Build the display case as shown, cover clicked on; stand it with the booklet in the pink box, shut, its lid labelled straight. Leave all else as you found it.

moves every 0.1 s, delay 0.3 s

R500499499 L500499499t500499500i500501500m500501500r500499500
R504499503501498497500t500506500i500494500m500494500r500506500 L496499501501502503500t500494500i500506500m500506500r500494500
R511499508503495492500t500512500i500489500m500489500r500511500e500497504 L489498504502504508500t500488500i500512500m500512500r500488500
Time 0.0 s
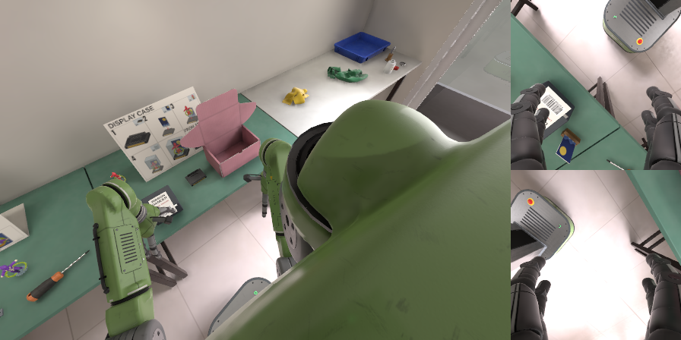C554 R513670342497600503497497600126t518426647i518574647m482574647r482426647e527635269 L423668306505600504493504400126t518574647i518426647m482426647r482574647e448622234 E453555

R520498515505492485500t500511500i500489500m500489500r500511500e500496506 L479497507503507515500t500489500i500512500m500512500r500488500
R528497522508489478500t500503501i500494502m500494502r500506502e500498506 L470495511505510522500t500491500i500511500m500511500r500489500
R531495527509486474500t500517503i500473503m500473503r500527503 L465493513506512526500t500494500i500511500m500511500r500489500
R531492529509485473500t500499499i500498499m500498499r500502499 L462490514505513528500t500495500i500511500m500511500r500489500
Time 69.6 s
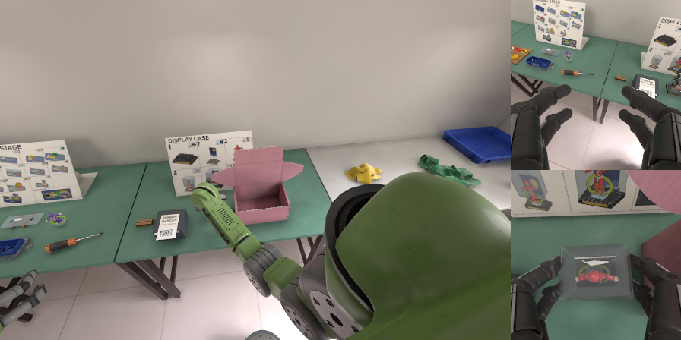C544 R452692388491587549598501517077t518453646i518546646m482547646r482454646e509638299 L373621280465558574590500543066t519541647i518459647m482459647r482541647e447638214 E463545

R501511499
R502512499
R502514499
R502515499
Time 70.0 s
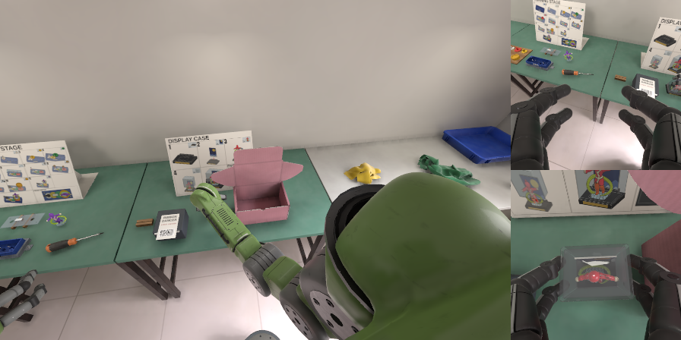C544 R451692388491586550598501517077t518453646i518546646m482547646r482454646e508638300 L373621281465558574590500543066t519541647i518459647m482459647r482541647e446638215 E463545

R502516499r500558478
hold
R502516499
hold
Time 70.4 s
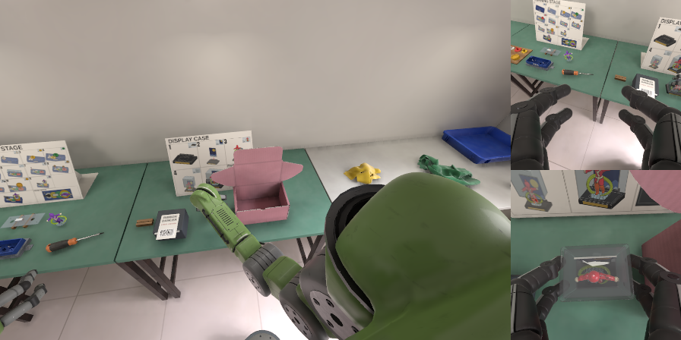C544 R451692389491586550598501517077t519454646i518546646m482547646r482454646e508638300 L373620281465558574590500543066t519541647i518459647m482459647r482541647e446638215 E463545

hold
R502511499
R502506499
R501500499
R501494499
R501489499
R501486499
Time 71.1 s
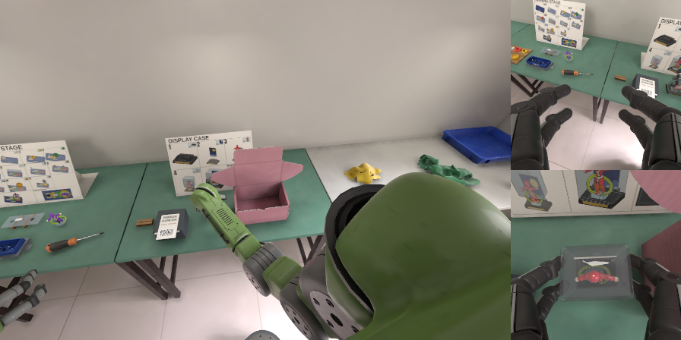C544 R452692388491587549598500517077t519453646i518546646m482547646r482454646e509638299 L373621281465558574590500543066t519541647i518459647m482459647r482541647e446638214 E463545

R502491499
hold
R501498500
hold
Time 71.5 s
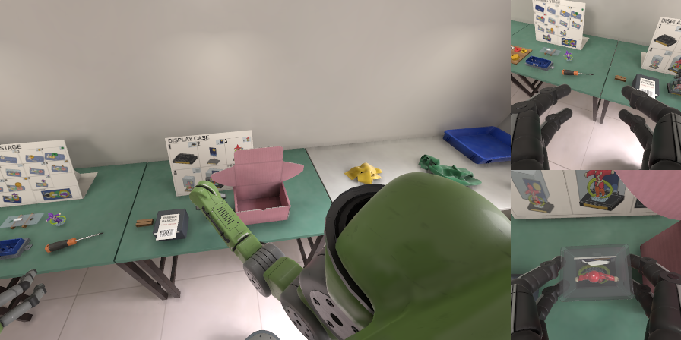C544 R452689387491587549598501517077t518453646i518546646m482547646r482454646e509637298 L373620280465558574590500543066t519541647i518459647m482459647r482541647e447638214 E463545

R500497499
R501489498500499500500
R503479495500498502500
R507467488499496505500
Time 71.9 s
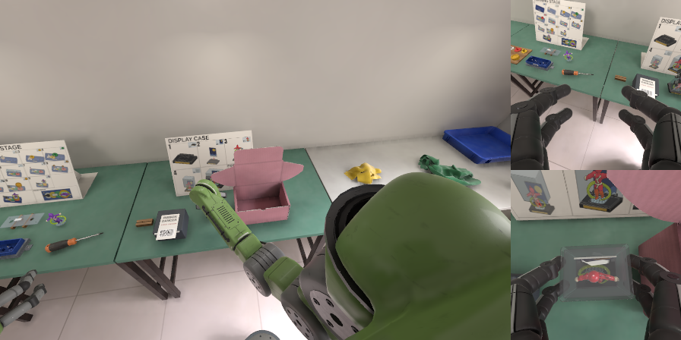C544 R452688387491587549598501517077t518453646i518546646m482547646r482454646e509637299 L373621280465558574590500543066t519541647i518459647m482459647r482541647e447638214 E463545

R511459482499494507500
R516454481499493508500
R521453483499494508500
R529456489499498507500
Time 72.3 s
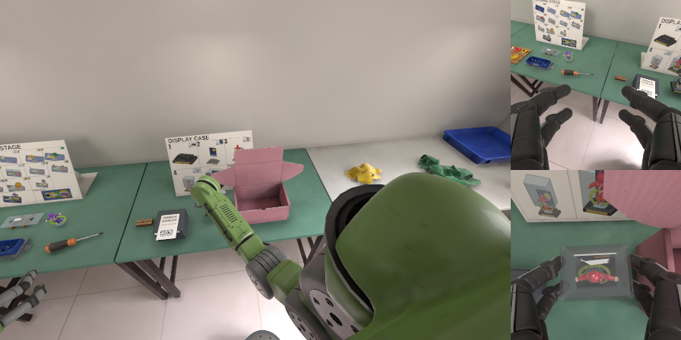C544 R454678384484586548597506522077t518453646i518546646m482547646r482454646e514637295 L373621280465558574590500543066t519541647i518459647m482459647r482541647e447638214 E463545

R536461495499501505500
R542468503500503502500
R546477510501505499500
R548489518500506496500
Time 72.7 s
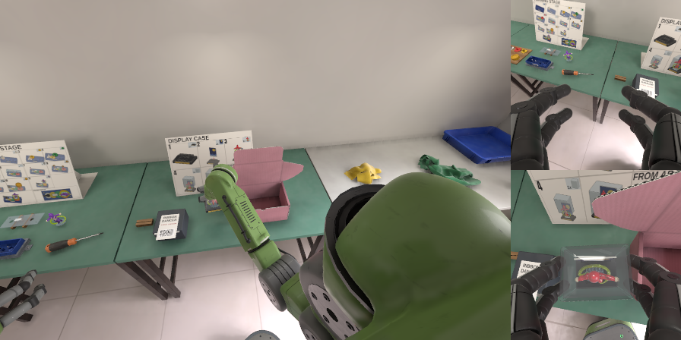C544 R464658378472584546595516527077t518453646i518546646m482547646r482454646e521636290 L373620280465558574590500543066t519541647i518459647m482459647r482541647e446638214 E463545

R546500524500506494500
R541511527500506491500
R534519526500504490500
R524517521500503492500
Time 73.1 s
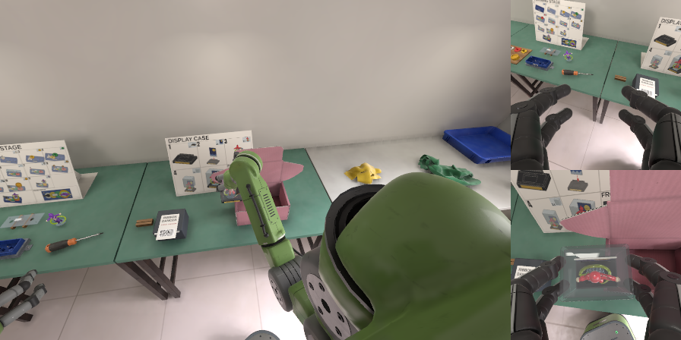C544 R483651384477585548597514521077t518453646i518546646m482547646r482454646e525635293 L373620280465558574590500543066t519541647i518459647m482459647r482541647e446638214 E463545

R517512514500502494500
R509506506
R503501501501501499500
hold
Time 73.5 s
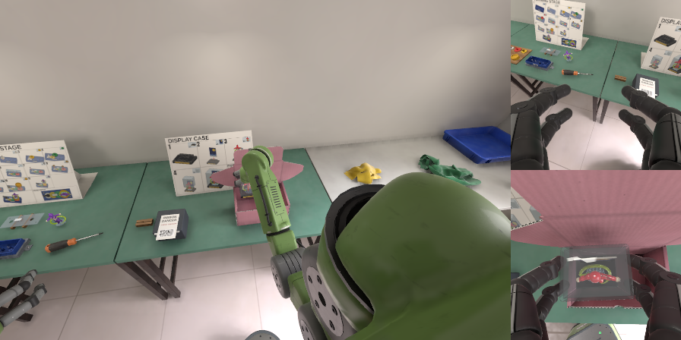C544 R496658394490587549599503516077t518453646i518546646m482547646r482454646e525635297 L373621280465558574590500543066t519541647i518459647m482459647r482541647e446638214 E463545

hold
hold
R499509500
R499520501
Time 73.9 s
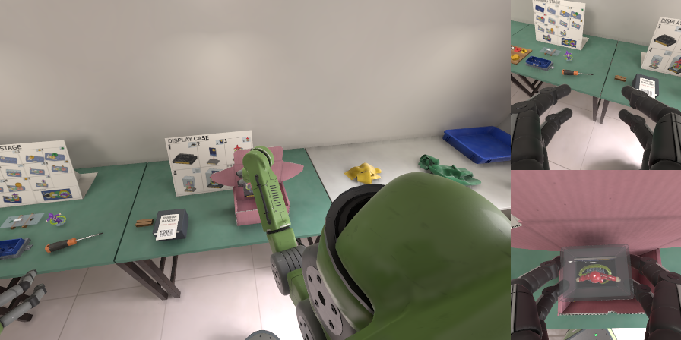C544 R498659396492587549599501515077t518453646i518546646m482547646r482454646e525635298 L373620280465558574590500543066t519541647i518459647m482459647r482541647e446638214 E463545

R499528501
R500531501501500500500
R500533501
R500533502
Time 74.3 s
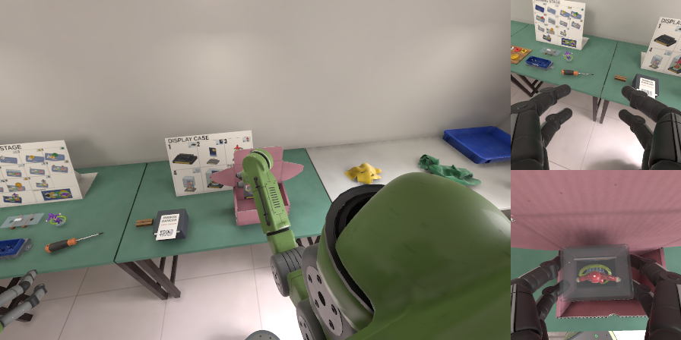C544 R497665396492587549599501515077t518453646i518546646m482547646r482454646e525637296 L373621280465558574590500543066t519541647i518459647m482459647r482541647e446638214 E463545

R500532502
R501531502
R501524501
R500517500
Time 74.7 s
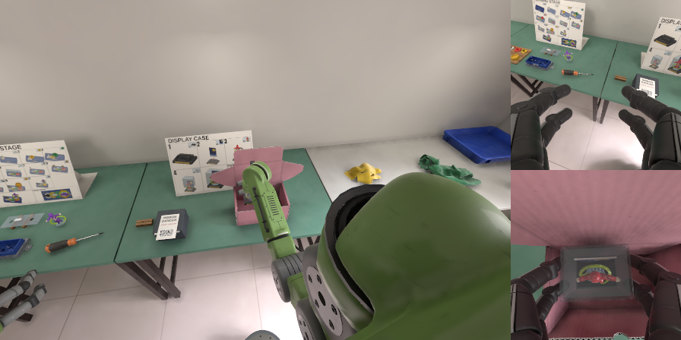C544 R497680398492587549599500515077t518453646i518546646m482547646r482454646e526640295 L373620280465558574590500543066t519541647i518459647m482459647r482541647e446638214 E463545

R500511499
R500508499
hold
R501500499
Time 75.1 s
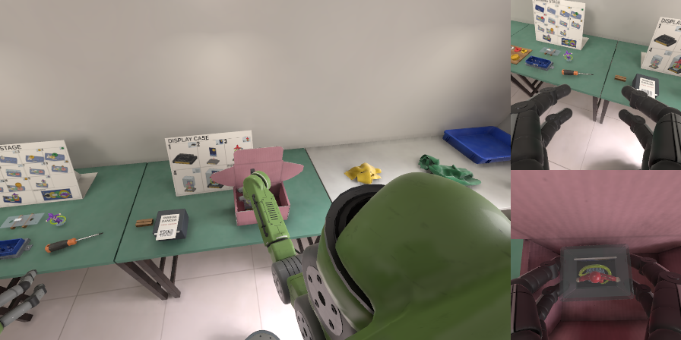C544 R497690398492587549599500515077t518453646i518546646m482547646r482454646e526641294 L373621280465558574590500543066t519541647i518459647m482459647r482541647e446638214 E463545

hold
hold
Rt500522498i500467495m500467495r500532495
Rt500501500i500500501m500500501r500500501
Rt500499500i500501500m500501500r500499500
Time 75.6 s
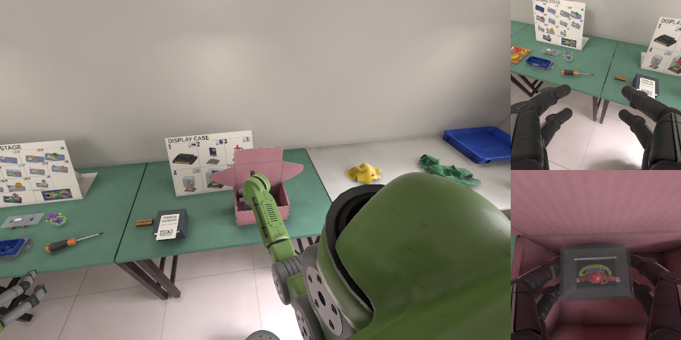C544 R497691399492586550599500515081t518451646i518549647m482549647r482452646e526641294 L373621280465558574590500543066t519541647i518459647m482459647r482541647e446638214 E463545

Rt500499500i500501500m500501500r500499500
Rt500499500i500501500m500501500r500499500
Rt500498500i500502500m500502500r500498500
Rt500493500i500507500m500507500r500492500
Rr500493500
Rt500496500i500504500m500504500r500495500
Rr500499500
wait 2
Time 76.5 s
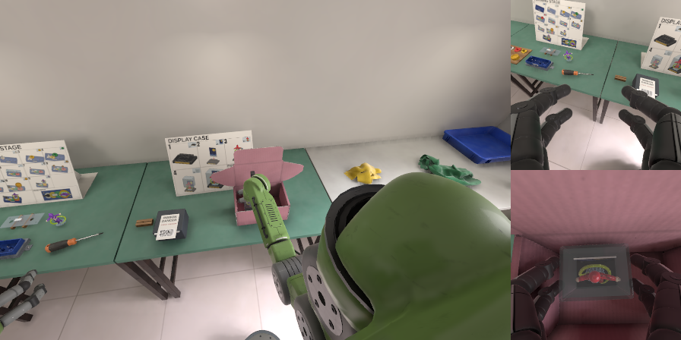C544 R497692398492586550599500515094t518444646i518555647m482555647r482445646e526641294 L373621280465558574590500543066t519541647i518459647m482459647r482541647e446638214 E463545

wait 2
R500490499
R500479499
R500469499
R500463498500499500500
R501458495499497503500
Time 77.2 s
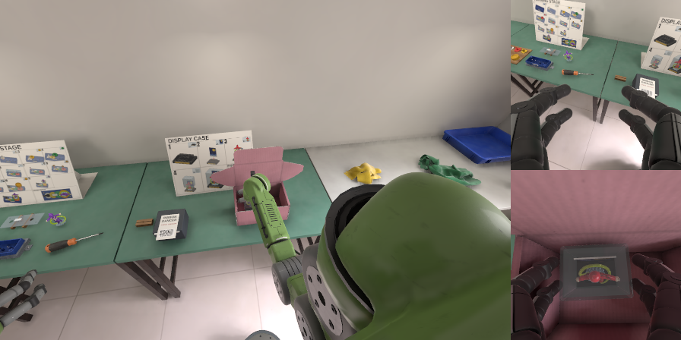C544 R497689398492586550599500515094t518444647i518555647m482556647r482444646e526641294 L373621280465558574590500543066t519541647i518459647m482459647r482541647e446638214 E463545

R502455490499495506500
R502453485499493509500
R502451481499491510500
R501450480500489511500e507493498
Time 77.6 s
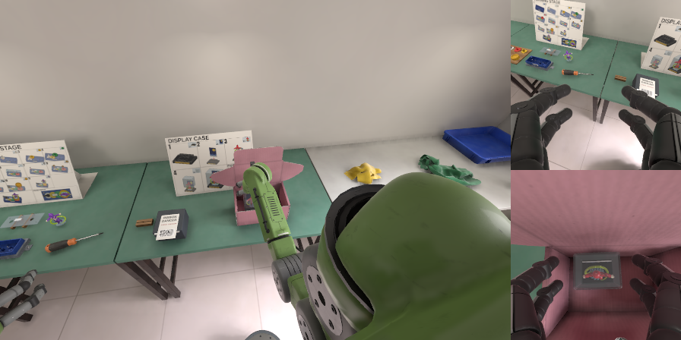C544 R497672397488586549598503518094t518444646i518555647m482556647r482444646e527638294 L373621280465558574590500543066t519541647i518459647m482459647r482541647e447638214 E463545

R501450480502488510500e507494500
R500450481504487509500
R500451482505487508500
R500451482506488507500
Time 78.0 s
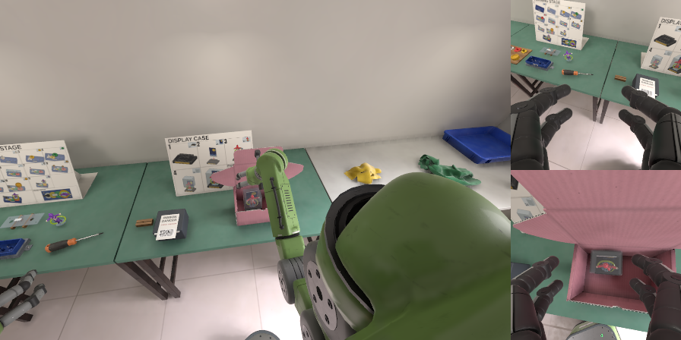C544 R497651389469583547593517531094t518444646i518555647m482556647r482444646e530635293 L373620280465558574590500543066t519541647i518459647m482459647r482541647e446638214 E463545

R501449482509488506500
R502450482511488505500
R502450482512489504500
R504450482514491503500e504494498
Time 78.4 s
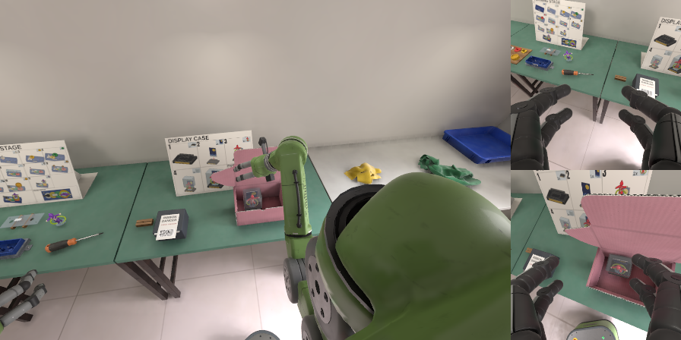C544 R496630381452574547584523549094t518444646i518555647m482556647r482444646e532630291 L373621280465558574590500543066t519541647i518459647m482459647r482541647e446638214 E463545

R506452482516493502500e504497497
R507457483517496501500e504500496 Le499500500
R508461484516498500500e503501496 Le500498500
R507471487512499500500
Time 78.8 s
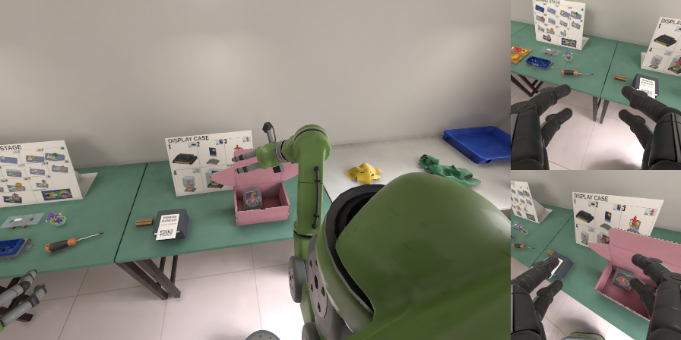C544 R497608374441561553575516565094t518444646i518555647m482556647r482444646e534627290 L373620280465558574590500543066t519541647i518459647m482459647r482541647e446638214 E463545

R505481492509499500500
R503490496
hold
hold
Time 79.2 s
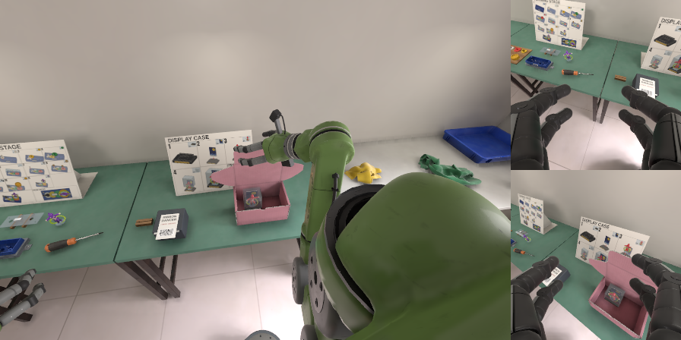C544 R500593369440549563573502568094t518444646i518555647m482556647r482444646e535627289 L373620281465558574590500543066t519541647i518459647m482459647r482541647e446637214 E463545

R500500499
hold
B501495500
B504485500
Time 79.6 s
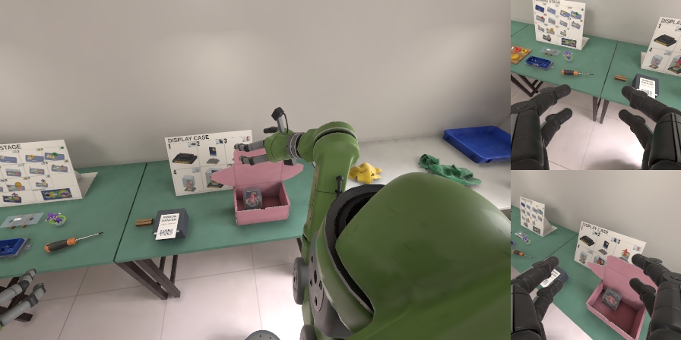C544 R501591369439547564572500569094t518444646i518555647m482556647r482444646e535627288 L373620280465558574590500543066t519541647i518459647m482459647r482541647e446637214 E463545

B507474501
B510464501
B512456501
B514449502
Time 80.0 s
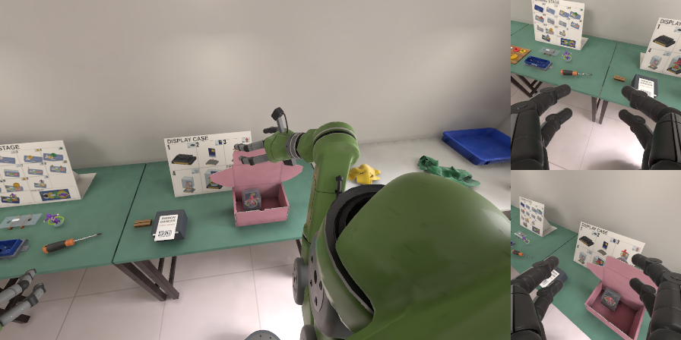C544 R501591369440547564573499569094t518444646i518555647m482556647r482444646e536627289 L374620281465557574590499543066t519541647i518459647m482459647r482541647e447637215 E463545

B515445502
B516441502
B516441501
B516442502
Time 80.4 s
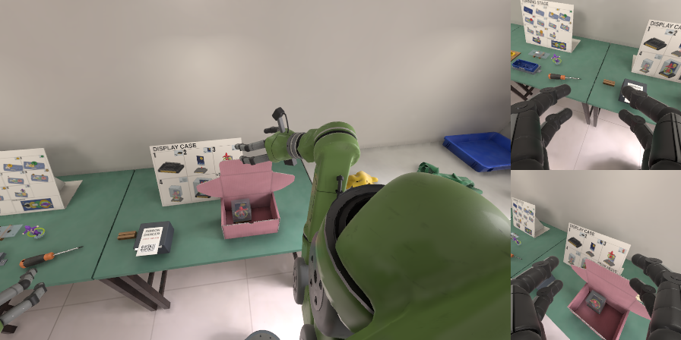C544 R500591369439547564573500569094t518444646i518555647m482556647r482444646e533627286 L373620281465558574590500543066t519541647i518459647m482459647r482541647e444637212 E463545

B515445502
B513450501
B512456501
B510464501
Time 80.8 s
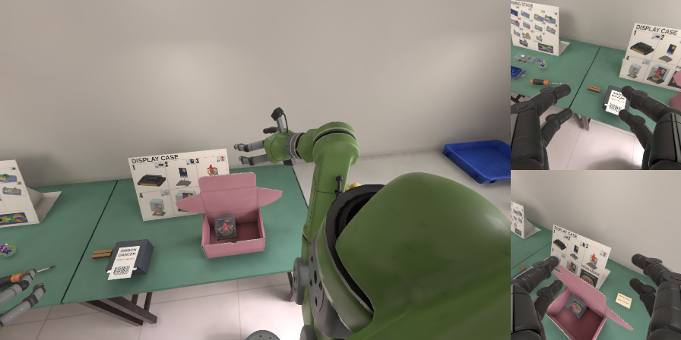C544 R500591368439547564572500569094t518444646i518555647m482556647r482444646e535627288 L373620280465558574590500543066t519541647i518459647m482459647r482541647e446637214 E463545

B507474501
B504485500
hold
hold
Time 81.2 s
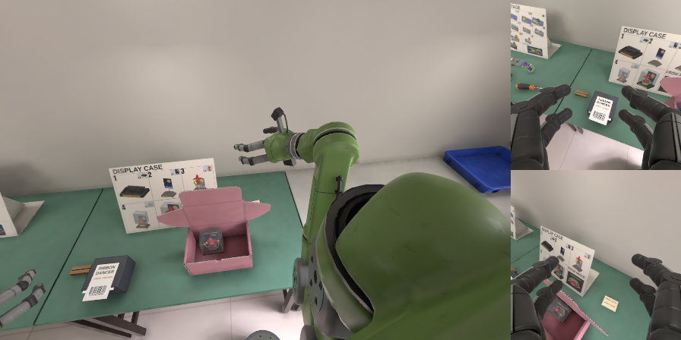C544 R500592368439547564572501569094t518444646i518555647m482556647r482444646e534627287 L372619280465558574590500543066t519541647i518459647m482459647r482541647e445637213 E463545

hold
hold
hold
R503509505500498498500t500502500r500502500e500497496 Le505494498
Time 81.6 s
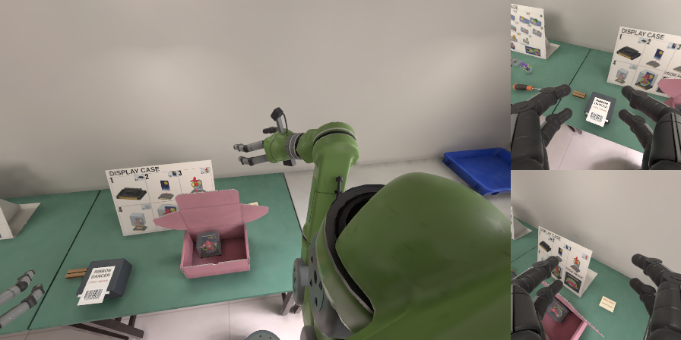C544 R500591368439547564572500569094t518444646i518555647m482556647r482444646e536627289 L373620280465558574590500543066t519541647i518459647m482459647r482541647e447637215 E463545

R502518507499495494500t500508500i500494500m500494500r500507500e500499497
R502528509499493491500t500511500i500489500m500489500r500511500e500502502
R501536512499491488500t500509500m500489500r500506500e500506508 Le500501500
R500540514499489486500i500496500m500496500r500505500
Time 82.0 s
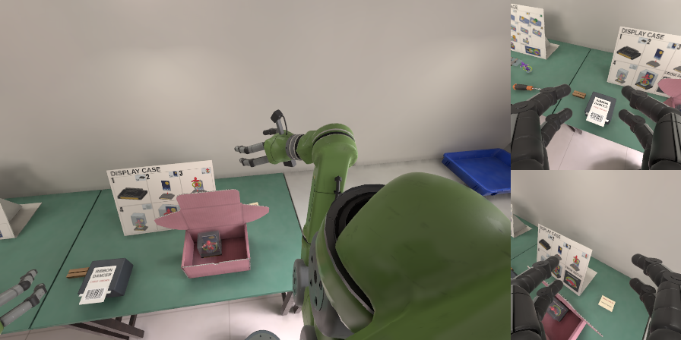C544 R500597370439550561570497571091t518447647i518554647m482555647r482446646e535628287 L373621280465558574590500543066t519541647i518459647m482459647r482541647e447637213 E463545

R499543515498489485500t500497500i500498500m500497500r500503500
R499544515497489485500t500498500
R500544515497489486500t500501500
R499543514497489486500t500502500i500496500m500496500r500505500
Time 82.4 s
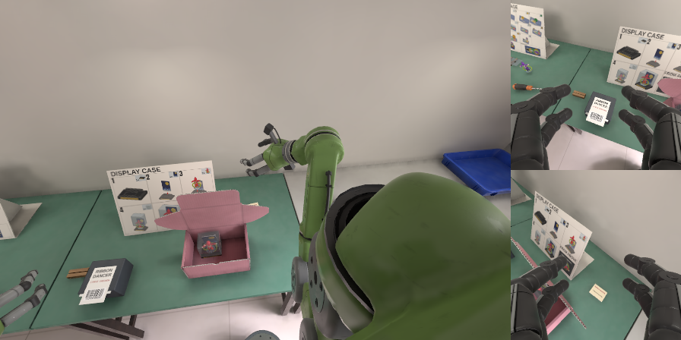C544 R501614376442563551556486581074t518455647i518545647m482546647r482454646e535630291 L373621281465558574590500543066t519541647i518459647m482459647r482541647e448637214 E463545

R498543513497489486500t500511499i500483498m500483498r500517498
R497544513496489486500t500502500i500497500m500497500r500503500
R496544513496490485500t500499500i500504500m500504500r500496500
R496544513496490485500
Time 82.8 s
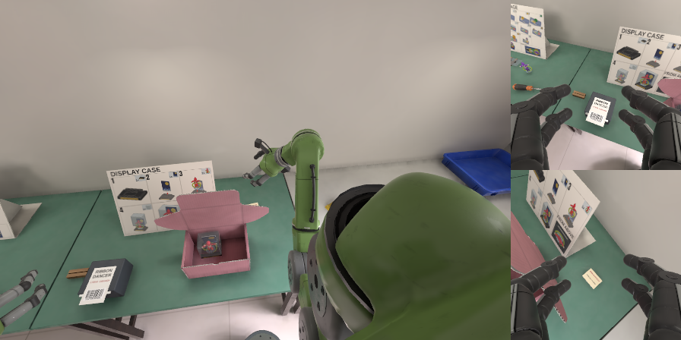C544 R500636383450579536535480591061t518459646i518536646m482536646r482464646e533631297 L373621280465558574590500543066t519541647i518459647m482459647r482541647e448637214 E463545

R496544512496489486500t500498500
R496544511496489487500i500502500
R496544510496489487500
R496545509496489486500
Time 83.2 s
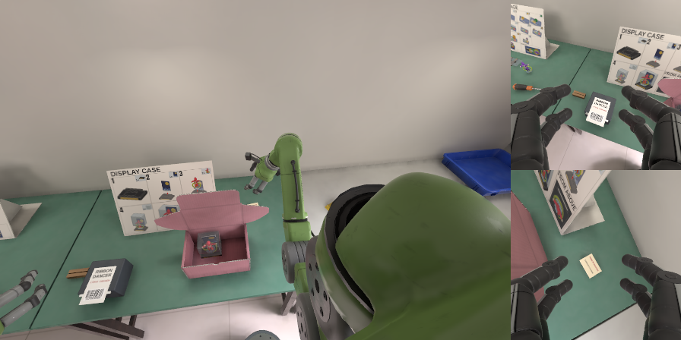C544 R498654388462589525517481597071t518456646i518543647m482543647r482457646e530632304 L373621280465558574590500543066t519541647i518459647m482459647r482541647e448637214 E463545

R496544509496489486500
R496545508495489487500
R496545507495489487500
R496544506496489488500
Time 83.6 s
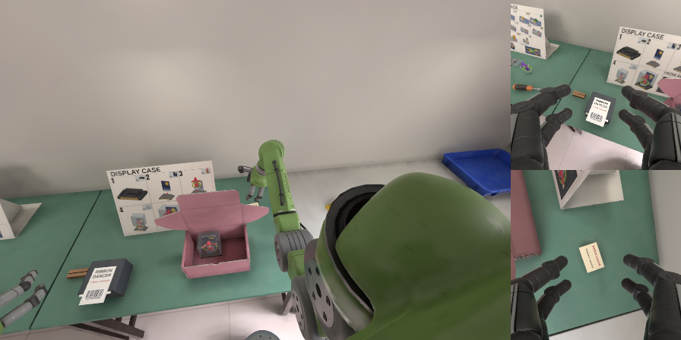C544 R497674392477597512497487599072t518456646i518544647m482544647r482457646e526632311 L373621280465558574590500543066t519541647i518459647m482459647r482541647e448637213 E463545

R497540504496490489500
R499531502497492491500
R499521501499494494500
R500510500500497497500
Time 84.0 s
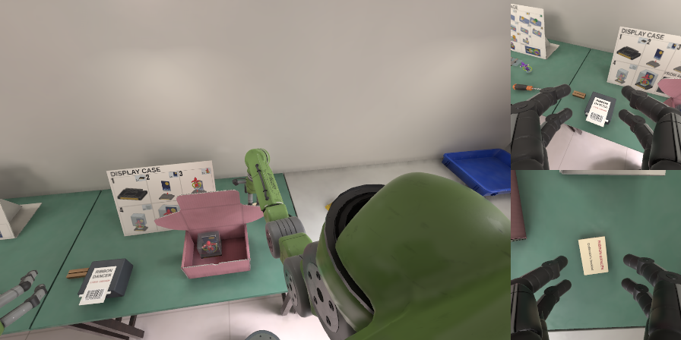C544 R496694394494600501478498598072t518456646i518544647m482544647r482457646e520630319 L373621280465558574590500543066t519541647i518459647m482459647r482541647e448637213 E463545

hold
hold
hold
R499506498501500500500
